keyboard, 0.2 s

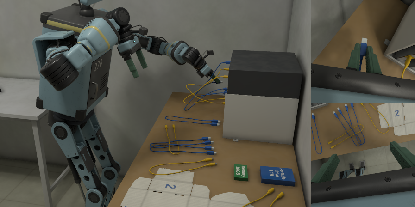R -66 417 1330, 38 92 -9, -24 0 -97, 110. L 322 649 1859, 70 70 10, 14 0 -99, 13. Base. Camera 1632, -1 39 92, 100 2 0

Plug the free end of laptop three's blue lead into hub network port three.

L> a4 r43 s14 e5 x13
